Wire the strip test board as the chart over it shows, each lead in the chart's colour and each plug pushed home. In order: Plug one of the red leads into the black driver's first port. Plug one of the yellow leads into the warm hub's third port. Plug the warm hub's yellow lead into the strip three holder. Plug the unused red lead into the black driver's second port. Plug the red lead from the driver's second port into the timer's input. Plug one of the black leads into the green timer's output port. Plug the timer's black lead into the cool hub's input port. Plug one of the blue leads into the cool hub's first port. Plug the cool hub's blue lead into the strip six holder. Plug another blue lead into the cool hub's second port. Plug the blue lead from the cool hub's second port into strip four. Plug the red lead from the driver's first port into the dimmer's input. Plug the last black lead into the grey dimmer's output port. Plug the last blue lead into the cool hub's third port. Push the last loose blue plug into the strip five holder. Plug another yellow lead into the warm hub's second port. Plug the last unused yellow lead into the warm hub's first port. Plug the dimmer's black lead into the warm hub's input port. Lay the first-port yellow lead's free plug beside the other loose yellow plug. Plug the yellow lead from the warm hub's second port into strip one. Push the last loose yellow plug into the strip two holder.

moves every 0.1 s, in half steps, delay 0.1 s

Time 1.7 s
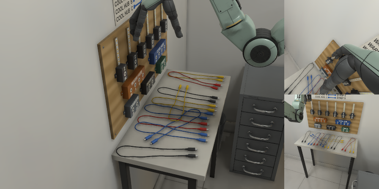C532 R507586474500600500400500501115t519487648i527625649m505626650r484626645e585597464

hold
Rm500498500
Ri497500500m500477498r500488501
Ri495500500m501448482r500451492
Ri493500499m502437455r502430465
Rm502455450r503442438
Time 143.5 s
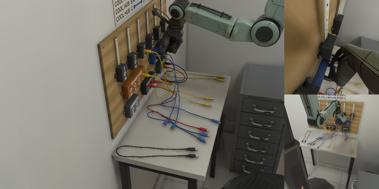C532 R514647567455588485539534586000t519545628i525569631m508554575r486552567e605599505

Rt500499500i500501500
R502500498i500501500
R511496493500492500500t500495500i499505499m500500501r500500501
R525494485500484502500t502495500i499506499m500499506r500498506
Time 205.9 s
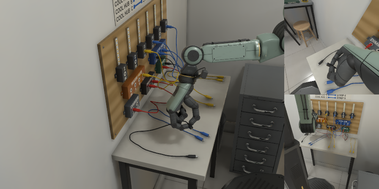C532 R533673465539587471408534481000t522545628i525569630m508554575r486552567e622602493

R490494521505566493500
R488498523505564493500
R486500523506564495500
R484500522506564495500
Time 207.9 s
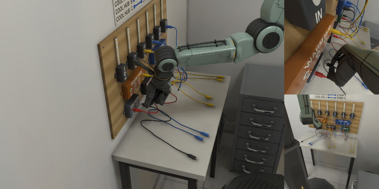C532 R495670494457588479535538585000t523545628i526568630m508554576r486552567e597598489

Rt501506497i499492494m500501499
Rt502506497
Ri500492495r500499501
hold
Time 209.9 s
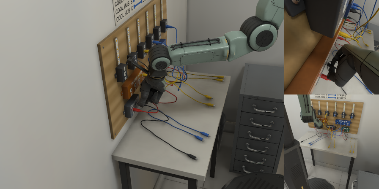C532 R490670496458588477532538587000t521544628i525569630m508554575r486552567e592596489

R480496506t505517491i503482488
R480494504i502481487
Ri504482488
hold
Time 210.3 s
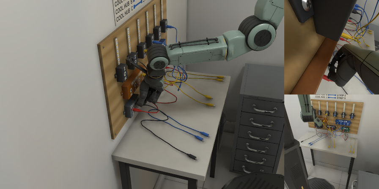C532 R488670497458588477532538587000t521545628i524569630m508554575r486552567e590595489

hold
R492498501t503509496i502490494
R494498501t499500500i500499500
Rt500499500i500501500
hold
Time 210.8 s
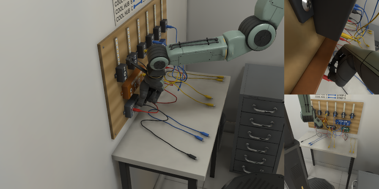C532 R488669497458588477532538587000t520544628i524569630m508554575r486552567e590595489

R498500500t501499500i500501500
R502500498500498500500t501498500i500501500
R508498495500494502500t500495500i499504500
R515496492498490502500i499505500
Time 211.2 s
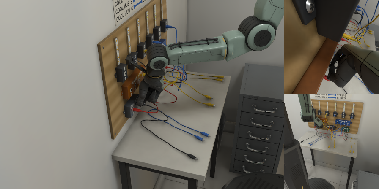C532 R488669497458588477531538587001t521542628i524571630m508554575r486552567e591595489

R527492487498480504500
R534488483499468506500t501499501i500501500m500499504r500499504
R544490478499458506500t501499501m500499507r500498506
R548492477501450506500m500500507r500499506
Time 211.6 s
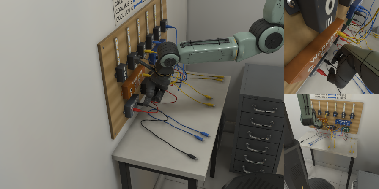C532 R494667493460586468512540591007t521539628i524576630m508553578r486551569e600598490

R550498477501444506500t501499500m500500507r500499507
R552502479501438506500m500500507r500499506
R550504481501438506500r500499505
R547504483500440504500
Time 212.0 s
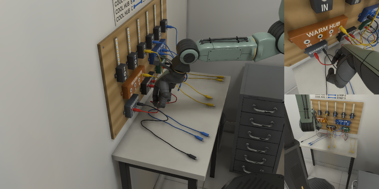C532 R506667488475585454470538588007t522538628i524575630m508553587r486549578e617601492

R543506486500442504500m500500501
R541508488501444506500
R541510490501444506500
R539510490501446508500
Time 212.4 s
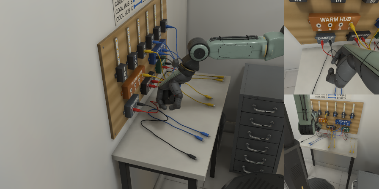C532 R516668484493585448434536566007t522537628i524575630m508553589r486549579e628602493

R539510492501448508500
R537510492501448508500
R538514494501446510500
R536516494501446510500
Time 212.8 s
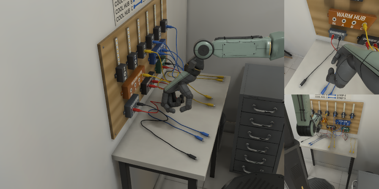C532 R526670482509586449411530535007t522537628i524575630m508553589r486549579e633601492

R534514495501448512500
R534516497499448514500
R536518496499448514500
R534520497499446514500
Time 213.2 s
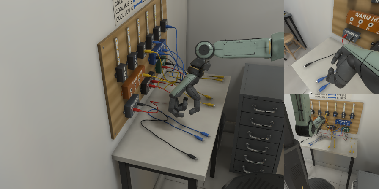C532 R534674482520587456402520497007t522537628i524575630m508553589r486549579e634601491

R532524497498444516500
R530528499498444516500
R530532501497444514500
R526534501495446515500
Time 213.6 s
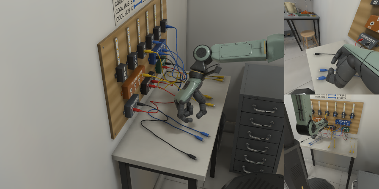C532 R541680481526590465411508456007t522537628i524575630m508553589r486549579e630602491

R520536504497452512500
R513534505499462508500
R506524503498474504500
R504516502500484500500
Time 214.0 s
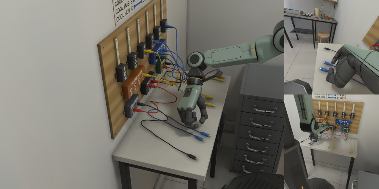C532 R545688482529591471429500429007t522537628i524575630m508553589r486549579e621602495

hold
hold
hold
hold
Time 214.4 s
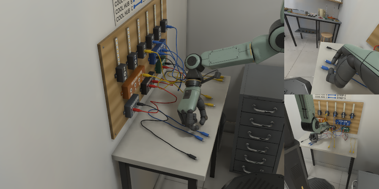C532 R546689482530591473433500426007t522537628i524575630m508553589r486549579e618601496

R508506497500498500500
R515514492502496498500
R521518490504496498500
R519520492504496498500
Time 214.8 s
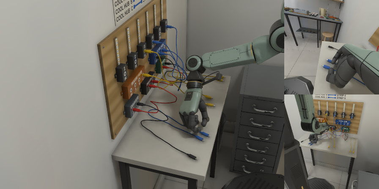C532 R548691481532591474434502425007t522537628i524575630m508553589r486549579e618601496

R514520495
R506518499502498500500
R509514511500492500500
R516514519500486500500m500500501
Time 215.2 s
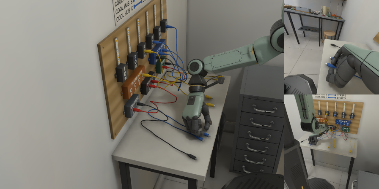C532 R551694481533592477436503423007t522537628i524575630m508553589r486549579e619601495

R514516515502490498500
R504512504502496498500t500501500i499500501
Ri500499500
R500502500t501505498i501496498m500500498r500500498
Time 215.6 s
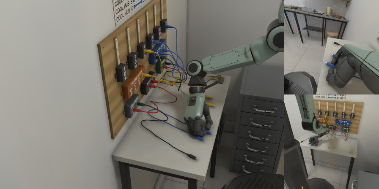C532 R553697483534591478441503419006t522538628i524574630m508553590r486549579e616601496

Rt501509496i501492496m500499496r500500496
R500502502t501513495i502488495
Rt501514494i502488494m500500496r500500497
Rt501508497i501492497m500500496r500500497
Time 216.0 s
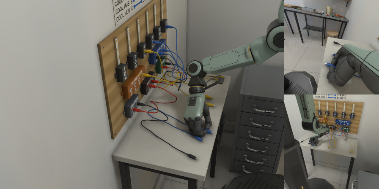C532 R553697483534591479441503419000t523544626i525569628m508552586r486549576e616601497

Rt501509497i502490496m500500496r500500497
Rt501511495i502488494m500500496r500501497
Rt502513494i503486493m500500496r500501497
R500500500t502515492i503485491m500500496r500501497
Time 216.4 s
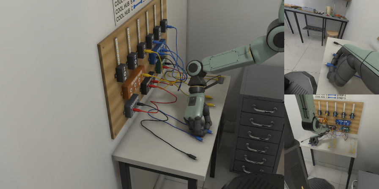C532 R553697483534591479441503419000t523544627i525569629m508552581r486549572e616601497

R500494500t502516491i503484490r500501497
R502488498t502517491i501483490m500501498r500501497
R500478500t502513494i500487493m500501498
R500470500t501508497i501491496m500501498r500501498
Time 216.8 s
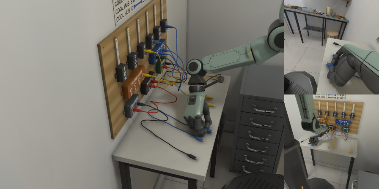C532 R553695483534592479441504419000t522545627i524569630m508553577r486551568e617601496

R500472500t501507498m500501498
R500480500t501508496m500501499
hold
R500498500
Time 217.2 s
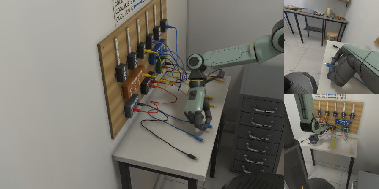C532 R553689483534592479441504419000t522544628i524569630m508554575r486552566e620602495

Rm500500501r500500501
Rt502508497
R500498500
R500488502500506500500
R501476508502512500500
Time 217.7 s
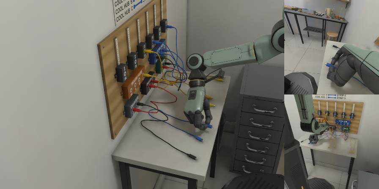C532 R553689483534591479441503419000t523544628i524569630m508554576r486552567e620602495

R500462520504526498500
R499452534504540496500
R499448550501554492500t501509496i502491495
R500446564501566486500t501511495i502489494
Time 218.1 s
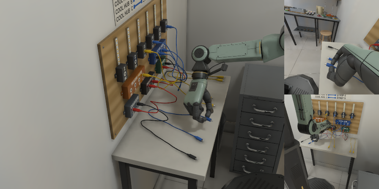C532 R552681488531591474427506432000t523544628i524569630m508554576r486552567e627602492

R500446576500576482500t502513493i503487492
R501446586500584480500t502514492i503485490
R501448594498586478500t502516491i503483489
R500448600498588478500t503518490i502481488
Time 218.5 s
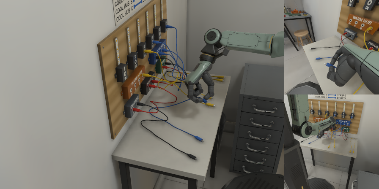C532 R552669503522588458403516482000t523545628i527569630m508554576r486552567e635601485

R500452600498586478500
R500454599496584480500i503482488
R500456597496582484500
R498458597497580486500
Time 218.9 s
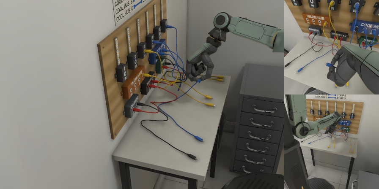C532 R552658525503584446416531544000t522545628i524568630m508554576r486552567e635601482

R495460595495578486500
R491462595493578487500
R485464594493576489500
R477466595493574491500
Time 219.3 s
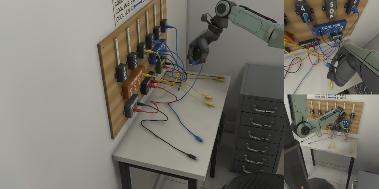C532 R550649545478582447458541581000t523545628i524568630m508554576r486552567e632601485

R469468594491572493500
R457474589491564493500
R448480580491552493500
R444484568491540493500
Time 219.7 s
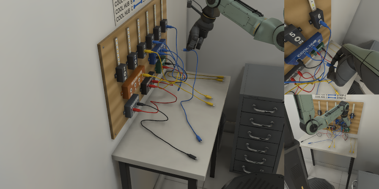C532 R542642566457580458507549587000t523545628i524568630m508554576r486552567e622602497

R449490555493532495500
R459494536496522496500
R472498523498512498500
R479502514t503520489i504481488
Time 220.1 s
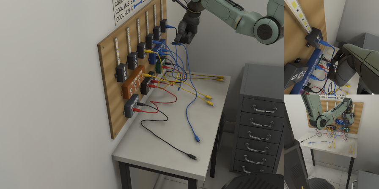C532 R531640578450579465530553579000t523545628i524568630m508554576r486552567e610599510

R487510511t503519490i504482489
R495524513500500500500t502515492i503485491m500500499r500501499
R501530514t501511495i502488494m500501498r500501498
R505528510t501510495i501489494m500501499r500500499
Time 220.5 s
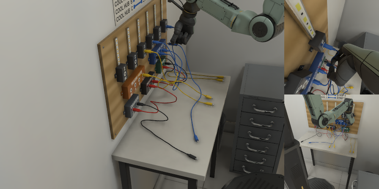C532 R528642581450579466532554578000t523545628i525569631m508554575r486552567e608598513

R505520506t501509496i500490495
Rm500499501r500500501
R502502502r500500501
hold
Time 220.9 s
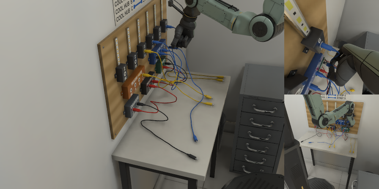C532 R529647583450579466531554578000t522545629i524569631m508555575r486552566e608598513

R500500500
hold
hold
hold
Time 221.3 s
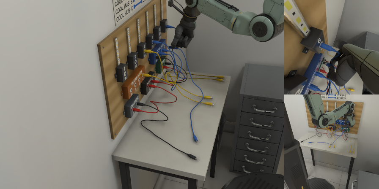C532 R529647583450579466532554578000t522545629i524568631m508554575r486552567e608598513

hold
hold
hold
hold
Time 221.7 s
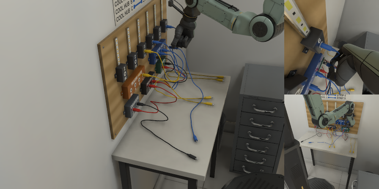C532 R529647583450579466532554578000t522545629i524568631m508554575r486552567e608598513

hold
R494500503500500498500
R488500505
R490500505500500498500
R492500505
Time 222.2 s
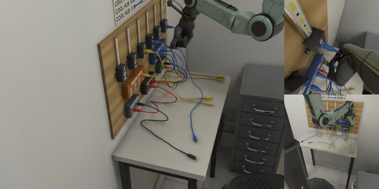C532 R528647584450580466532554578000t522545629i524568631m508554575r486552567e607598514

R490500503
R488500503
R486498505
R486496505
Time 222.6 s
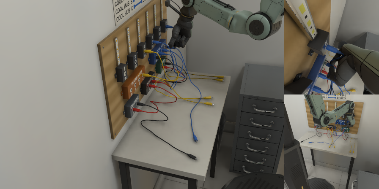C532 R526647584451580466532553578000t522545629i524568631m508554575r486552567e605597515

R486498505t501511495i502489494
R486498505t502513494i503487493
R484498506t503515492i503485491
R482498506t504517491i504483490
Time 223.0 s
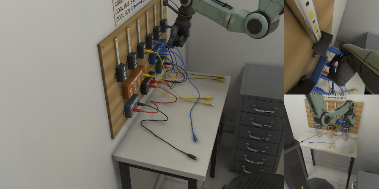C532 R524647585451580466533553578000t521545628i525569631m508554575r486552567e604596517

R482498506t504518490i502481488
R482498506t506520488i505479486
R482498506
R482498506
